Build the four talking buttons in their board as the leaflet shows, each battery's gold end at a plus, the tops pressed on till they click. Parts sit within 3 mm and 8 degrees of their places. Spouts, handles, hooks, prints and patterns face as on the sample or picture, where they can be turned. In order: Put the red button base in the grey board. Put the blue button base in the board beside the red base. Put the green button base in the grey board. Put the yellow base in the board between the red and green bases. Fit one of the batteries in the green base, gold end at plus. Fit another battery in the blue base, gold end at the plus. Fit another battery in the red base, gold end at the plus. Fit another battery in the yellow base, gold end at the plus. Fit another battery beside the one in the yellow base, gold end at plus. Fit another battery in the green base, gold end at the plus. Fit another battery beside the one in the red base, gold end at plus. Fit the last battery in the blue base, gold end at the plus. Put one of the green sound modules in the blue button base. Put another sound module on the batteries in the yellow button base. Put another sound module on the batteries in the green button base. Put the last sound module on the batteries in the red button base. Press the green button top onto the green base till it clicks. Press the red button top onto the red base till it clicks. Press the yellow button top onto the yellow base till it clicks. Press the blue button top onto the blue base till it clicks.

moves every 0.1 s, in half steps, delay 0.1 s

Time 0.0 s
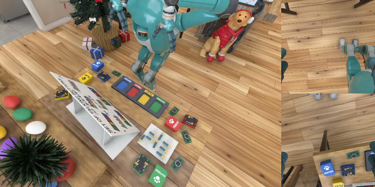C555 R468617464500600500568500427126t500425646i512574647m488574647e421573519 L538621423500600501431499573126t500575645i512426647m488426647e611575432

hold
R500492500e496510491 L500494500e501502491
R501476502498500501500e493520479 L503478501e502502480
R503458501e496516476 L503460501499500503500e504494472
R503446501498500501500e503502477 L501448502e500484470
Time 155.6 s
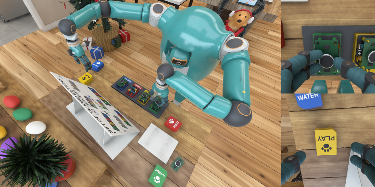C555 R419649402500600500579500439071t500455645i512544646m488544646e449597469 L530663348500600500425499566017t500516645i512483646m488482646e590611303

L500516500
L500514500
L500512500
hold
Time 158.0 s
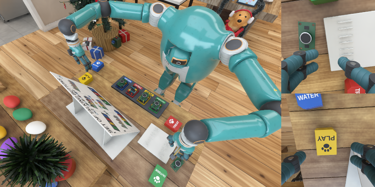C555 R419649402500600500579500439071t500455645i512544646m488544646e450597469 L548664279500600501434499575031t500524646i512477646m488477647e620604299

L516536445497504499500
L505522476
L500508496
hold
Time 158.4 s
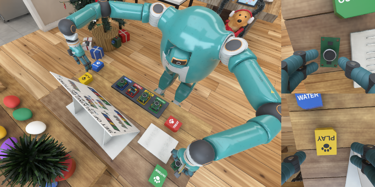C555 R419648402500600500579500439071t500455645i512544646m488544646e450597469 L550669272500600500436500577031t500524646i512477646m488477647e620607299

hold
L500500500
hold
L500504500
L499510503
L498518505
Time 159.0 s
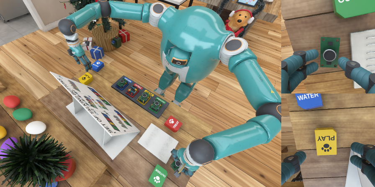C555 R419648402500600500579500439071t500455645i512544646m488544646e450597469 L550670272500600500436500577031t500524646i512477646m488477647e620607299

L497522503
L499522503t500497500i500501500m500501500
L500518500t500494498i500504499m500504499
L500514500t500495500i500505500m500505500
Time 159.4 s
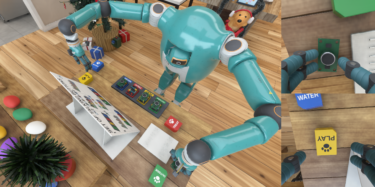C555 R419649402500600500579500439071t500455645i512544646m488544646e450597469 L549674273500600500436500577029t500523646i512477646m488477647e619609299

L500508500t500496500
L500504500t500497501i500504501m500504501
Lt500501500i500499500m500499500
Lt500496498i500502499m500502499
Lt500495498i500503499m500503499
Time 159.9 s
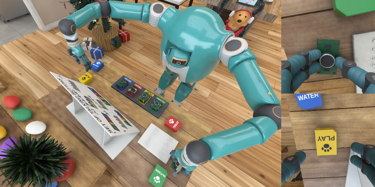C555 R419649402500600500579500439071t500455645i512544646m488544646e450597469 L549676273500600500436500577021t500519646i512481647m488481647e619609299

Lm500504499
Lt500495498i500504499
Lt500494498i500505499m500504499
Lt500493498m500504499
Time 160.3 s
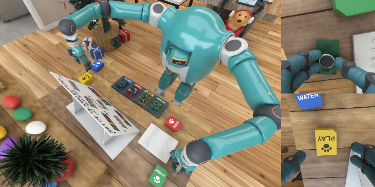C555 R419649402500600500579500439071t500455645i512544646m488544646e450597469 L549676273500600500436500577018t500517645i512482646m488483646e619609299

Lt500492498i500506499m500505499
Lt500491497i500506498m500506498
Lt500490496i500507498m500507498
Li500508498
L500498500
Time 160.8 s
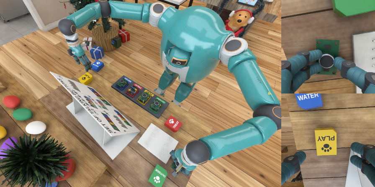C555 R419649402500600500579500439071t500455645i512544646m488544646e450597469 L549676273500600500436500577017t500517645i512483646m488483646e619609299

L500492500
L494480507
L487466521500498500500
L473456550500496500500
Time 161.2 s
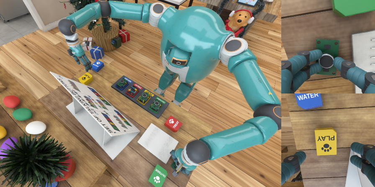C555 R419648402500600500579500439071t500455645i512544646m488544646e450597469 L548672275500600500435500576017t500516645i512483646m488483646e619608299

L454448582501496502500e481478497
L441444603503494501500e466478497
L440442610502494499500
L440454610502494499500
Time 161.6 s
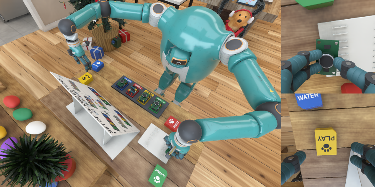C555 R419649402500600500579500439071t500455645i512544646m488544646e449597469 L539662292500600500432500574017t500516645i512483646m488483646e613604299

L440478610502494499500
L441496607502494499500
L439500608501494502500
L440500610501492502500
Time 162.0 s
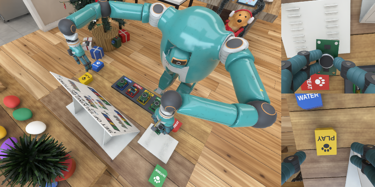C555 R419649402500600500579500439071t500455645i512544646m488544646e449597469 L527657316500600500430500571017t500516645i512483646m488483646e598605300

L440500610502492499500
L441502607502494499500
L442500609503494501500
L442500609503494501500
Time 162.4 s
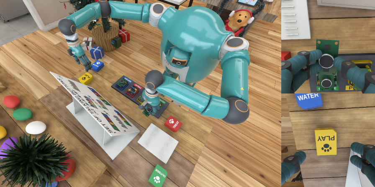C555 R419649402500600500579500439071t500455645i512544646m488544646e449597469 L514657340500600500426500567017t500516645i512483646m488483646e578608307

L442500609500494500500
L442500609500494500500
L442498609503494501500
L450500593503494501500
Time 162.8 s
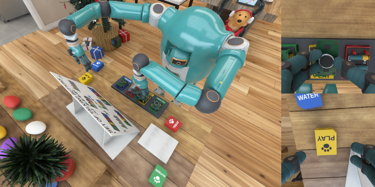C555 R419649402500600500579500439071t500455645i512544646m488544646e449597469 L502657363500600500423500564017t500516645i512483646m488483646e559608320

L466500564
L483500533
L494500511
hold
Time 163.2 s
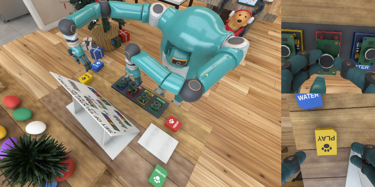C555 R419649402500600500579500439071t500455645i512544646m488544646e449597469 L495657375500600500422500562017t500516645i512483646m488483646e553608327

L500500500500500500500
hold
L499508498
L498520496
L498528496
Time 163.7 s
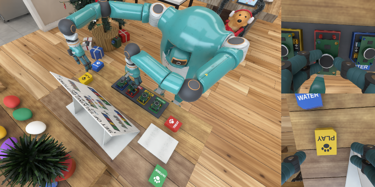C555 R419648402500600500579500439071t500455645i512544646m488544646e449597469 L495658375500600500422500562017t500516645i512483646m488483646e553609327

L498526496
L499522498
L500518500
L500514500
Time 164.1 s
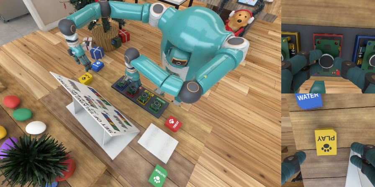C555 R419649402500600500579500439071t500455645i512544646m488544646e449597469 L495664375500600500422500562017t500516645i512483646m488483646e553612327

L500512500
L500510500
hold
hold
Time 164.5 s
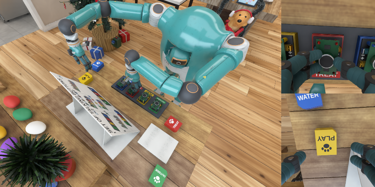C555 R419648402500600500579500439071t500455645i512544646m488544646e449597469 L495666375500600500422500562016t500516645i512483646m488483646e553612327

L500502500t500496499i500504499m500503499
L500500500t500499500i500500501m500500501
L499498498t500501500i500498500m500498500
L499494498t500502500i500497500m500497500
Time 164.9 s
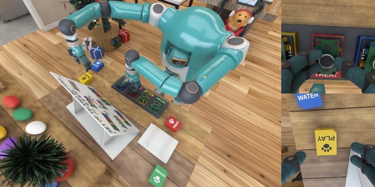C555 R419649402500600500579500439071t500455645i512544646m488544646e449597469 L495666375500600500422500562018t500518645i512482647m488482647e553612327

L500490500t500502499
L501484497
L506474482t500502500i500499500
L510464461t500505501i500496500m500496500
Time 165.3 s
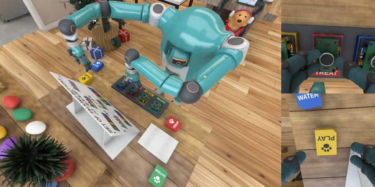C555 R419649402500600500579500439071t500455645i512544646m488544646e449597469 L495663374500600500422500562023t500520644i512480646m488480646e554610326

L520470424500498500500t500514501i500487500m500488500
L529484393t500521501i500480500m500480500
L533496378499498498500t500520500i500481500m500481500
L534500375m500487500
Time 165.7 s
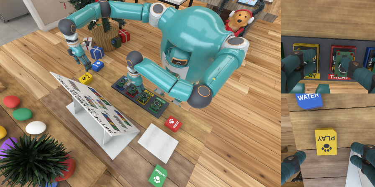C555 R419649402500600500579500439071t500455645i512544646m488544646e449597469 L501658353500600500421500561060t500539646i512462647m488462647e565608315

L535502377498498501500
L535502377
L533500378
L533500378499498498500i500499500
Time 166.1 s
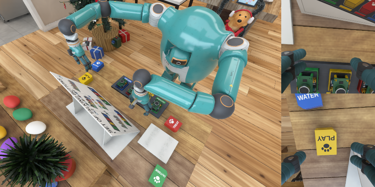C555 R419648402500600500579500439071t500455645i512544646m488544646e449597469 L507658329500600500420500560071t500545645i512457647m488457647e580606306

L533502378
L533502378498498501500
L536502379498498501500
L536500379
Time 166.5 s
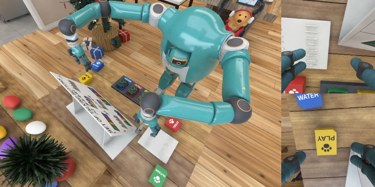C555 R419649402500600500579500439071t500455645i512544646m488544646e449597469 L514658303500600500419500559071t500545645i512456647m488456647e590605302

L534500379
L534504379497498499500
L534518379
L534530384500498500500
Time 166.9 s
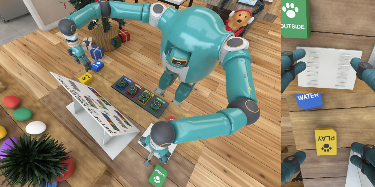C555 R419648402500600500579500439071t500455645i512544646m488544646e449597469 L521659273500600500419500558071t500545645i512456647m488456647e591604302

L526538413
L517536447497500499500
L506522478
hold
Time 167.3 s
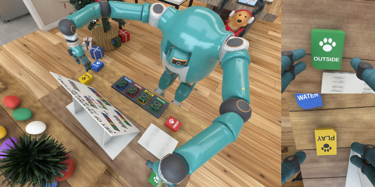C555 R419649402500600500579500439071t500455645i512544646m488544646e449597469 L525665260500600501418500558071t500545645i512456647m488456647e586607304

hold
hold
L496508500
L494516500
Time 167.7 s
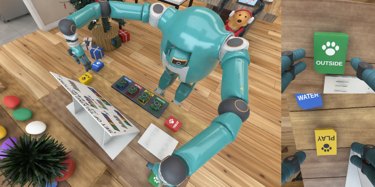C555 R419648402500600500579500439071t500455645i512544646m488544646e449597469 L525665259500600500418500558071t500545645i512456647m488456647e585607304

L494524502
L498526501t500497500i500503500m500503500
L500522500t500493500i500505500m500505500
L500516500t500497500i500503500m500503500
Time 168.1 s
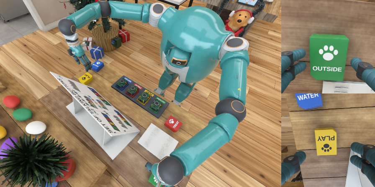C555 R419649402500600500579500439071t500455645i512544646m488544646e449597469 L524671260500600500418500558067t500542645i512459647m488459647e584609305

L500510500t500495500i500505500m500505500
L500506500t500495500i500505500m500505500
Li500505500m500505500
Lt500495500i500505500m500505500
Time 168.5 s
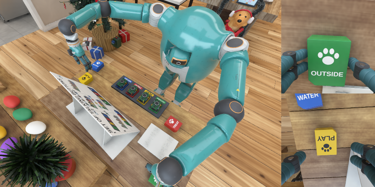C555 R419649402500600500579500439071t500455645i512544646m488544646e449597469 L524672260500600500418500558056t500537645i512464647m488464647e584610305

Lt500501500i500501500m500501500
Lt500490498i500507499m500507499
Lt500479495i500515497m500515497
L500494500t500471491i500521495m500521495
L501484502t500473492i500521495m500521495
L500470515t500472492i500523495m500523495
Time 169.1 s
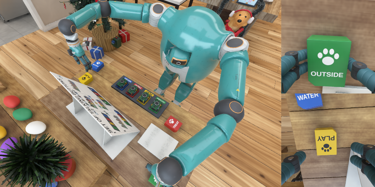C555 R419649402500600500579500439071t500455645i512544646m488544646e449597469 L524671260500600500418500558052t500534645i512465646m488465646e584609304

L499462535t500473492
L500454567
L502450592501502502500
L504454609
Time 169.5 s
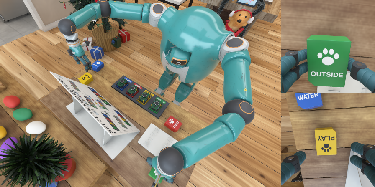C555 R419649402500600500579500439071t500455645i512544646m488544646e449597469 L524663270500600499418500558052t500534645i512465646m488465647e595605301

L506466617502502499500
L505480621502502499500
L504492622
L504498622502502499500
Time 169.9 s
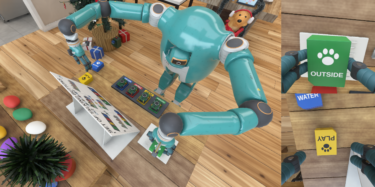C555 R419649402500600500579500439071t500455645i512544646m488544646e449597469 L527657296500600499419500559052t500534645i512465646m488465647e602604300

L504500624502504499500
L504498624
L506498623503502501500
L505498621503502501500
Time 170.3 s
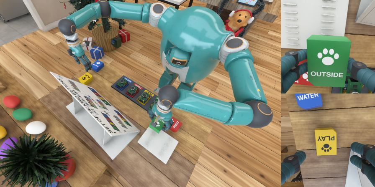C555 R419649402500600500579500439071t500455645i512544646m488544646e449597469 L529657325500600499421500561052t500534645i512465646m488465647e599605300

L505500620
L503500596502502499500
L503500564
L501500532
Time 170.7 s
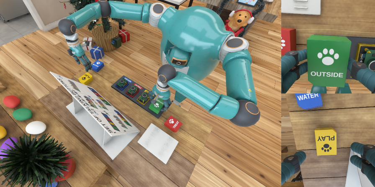C555 R418649402500600500579500439071t500455645i512544646m488544646e449597469 L530657345500600499421500562052t500534645i512465646m488465647e591607302

L500500511
hold
hold
L502516504e502502499
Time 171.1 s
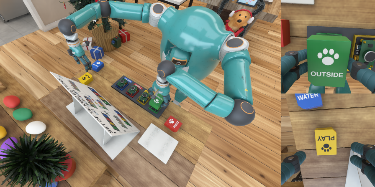C555 R419649402500600500579500439071t500455645i512544646m488544646e449597469 L530657347500600500421500562052t500534645i512465646m488465647e590607302

L503532507
L502536506
L499534503
L500526500
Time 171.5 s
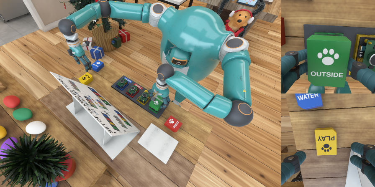C555 R419649402500600500579500439071t500455645i512544646m488544646e449597469 L530664348500600500421500562052t500534645i512465646m488465647e590610303

L500518500
L500514500
L500512500
hold
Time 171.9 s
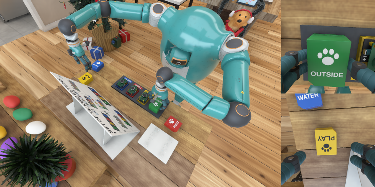C555 R419648402500600500579500439071t500455645i512544646m488544646e449597469 L530668348500600500422500562052t500534645i512465646m488465647e590612303

L500502500
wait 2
L500506500t500469489i500526493m500526493
L500508500t500468489m500527493
L502514499i500527493
L502518499
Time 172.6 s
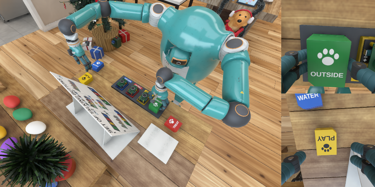C555 R419648402500600500579500439071t500455645i512544646m488544646e449597469 L530668348500600500422500562051t500534645i512465646m488465646e590612303

L502522499
L502526499
L502528499
L502530499
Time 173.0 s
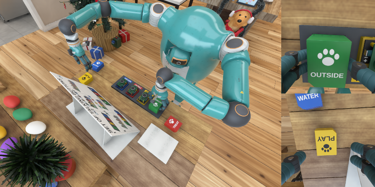C555 R419649402500600500579500439071t500455645i512544646m488544646e449597469 L530668348499600499422500562051t500534645i512465646m488465646e590613303

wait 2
L502520499
L502514499t500475493i500520496m500520496
L502510499t500491498i500507499m500507499
L502508499t500501500i500499500m500499500
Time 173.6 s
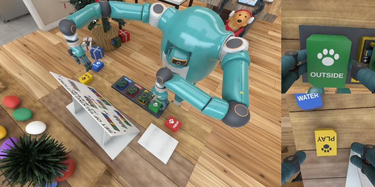C555 R419649402500600500579500439071t500455645i512544646m488544646e449597469 L530668348500600499422500562052t500534645i512465646m488465646e590613303

L502506499t500502500i500498500m500498500
L502502499t500503500i500497500m500497500
L501496497t500503500i500496500m500496500
L499492498t500504501
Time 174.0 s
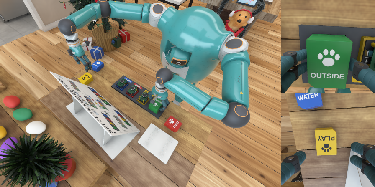C555 R419648402500600500579500439071t500455645i512544646m488544646e449597469 L530668348500600500421500562059t500538645i512462646m488462646e590613303

L500488500t500504501i500498501m500498501
L500484500
L500472500t500501500
L500464500500502500500
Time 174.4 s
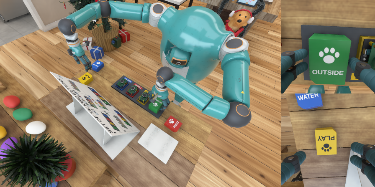C555 R419648402500600500579500439071t500455645i512544646m488544646e449597469 L530665348500600500421500562065t500542646i512459647m488459647e590611303

L504474494500510500500
L511492485500524500500t500503500i500497500m500497500
L520500470500546500500
L528502458500564500500t500503500i500497500m500497500
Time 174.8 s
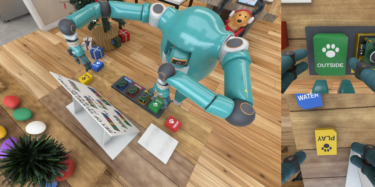C555 R419648402500600500579500439071t500455645i512544646m488544646e449597469 L532661346500600500430500572067t500543645i512458647m488458647e594608301

L533502454500574500500
L534500453500576500500
L534500451498576501500
L532500452498576501500
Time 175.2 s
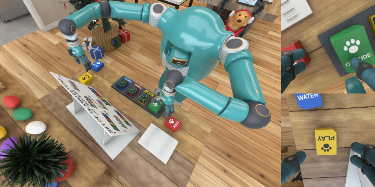C555 R419648402500600500579500439071t500455645i512544646m488544646e449597469 L539661336500600500477500597071t500545645i512457647m488457647e606606299

L532502452500576500500
L532502452500578500500
L534510453498578501500e553484502
L533516454497572499500
